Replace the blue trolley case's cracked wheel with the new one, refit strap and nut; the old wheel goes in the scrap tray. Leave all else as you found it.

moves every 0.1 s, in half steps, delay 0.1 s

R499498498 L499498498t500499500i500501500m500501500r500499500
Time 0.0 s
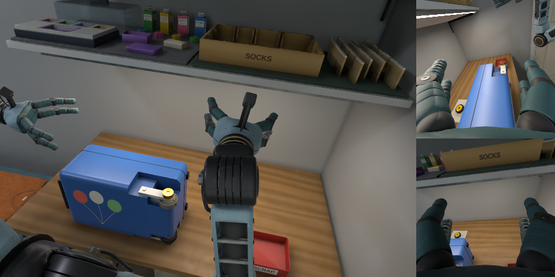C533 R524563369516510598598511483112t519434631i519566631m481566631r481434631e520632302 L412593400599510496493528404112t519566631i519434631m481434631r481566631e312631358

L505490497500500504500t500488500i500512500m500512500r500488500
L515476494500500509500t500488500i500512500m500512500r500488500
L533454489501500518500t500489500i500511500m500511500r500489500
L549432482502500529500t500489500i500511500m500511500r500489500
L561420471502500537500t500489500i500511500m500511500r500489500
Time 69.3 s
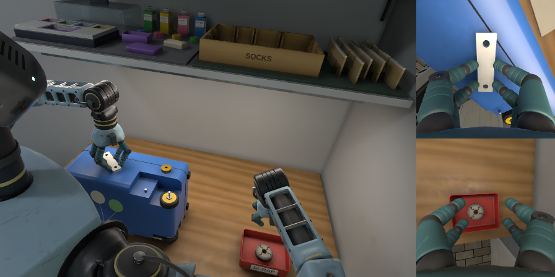C533 R563650378529590531595477477058t519462631i519537631m481537631r481463631e552597284 L438629406500600500578500563020t519518630i519482630m481482630r481518630e365587423

Li500518493m500518493r500482493
L497492499
Lt500490497i500517493m500517493r500483493
L497498499
hold
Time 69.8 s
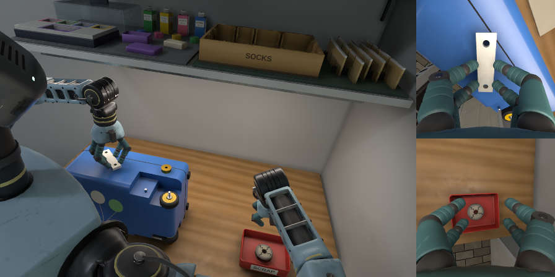C533 R563650378529590531595477477058t519462631i519537631m481537631r481463631e552597284 L438627406500600500578500563020t519519630i519482630m481482630r481518630e365586423

Lr500484494
L506500494500496500500t500491497i500516494m500516494
L518500488500490500500
L538498477500480500500e549488510
L557498466500472500500
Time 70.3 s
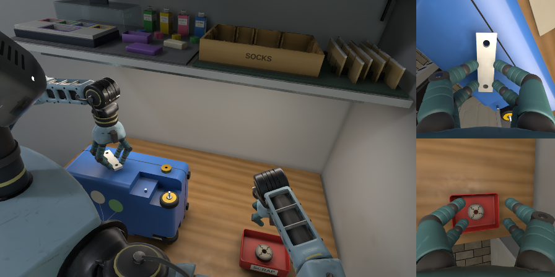C533 R563650378529590531595477477058t519462631i519537631m481537631r481463631e552597284 L441627405500600500575500567021t519519630i519482630m481482630r481518630e368586424

L572496456499464498500
L580496451499460498500
L584496449501460497500
L584498449502460499500
L584498449499458498500
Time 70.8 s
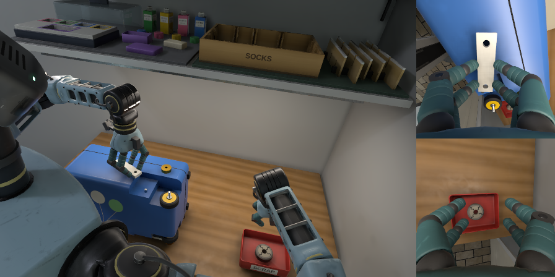C533 R563650378529590531595477477058t519462631i519537631m481537631r481463631e552597284 L456627396500600500556500583021t519519630i519482630m481482630r481518630e384583425

L582498450499458498500
L582496450499458498500
L579498452501460497500
L568502458501466497500
L552510469501474497500
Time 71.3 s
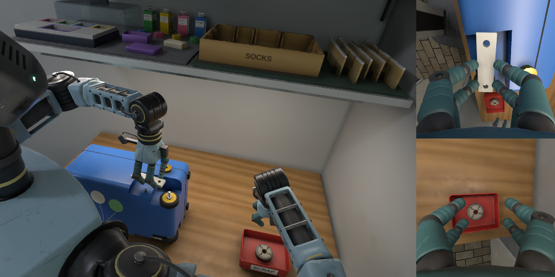C533 R563650378529590531595477477058t519462631i519537631m481537631r481463631e552597284 L475627385499600500527500596021t519519630i519482630m481482630r481518630e408580421

L531512481499484498500
hold
hold
hold
hold
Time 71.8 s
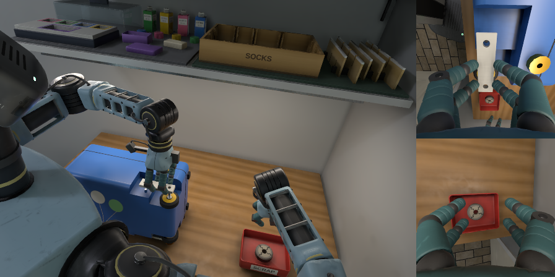C533 R563650378529590531595477477058t519462631i519537631m481537631r481463631e552597284 L479628383500600500520500598021t519519630i519482630m481482630r481518630e412581419

hold
L497506499
L498512501
L498518501
L497520499
L497522499
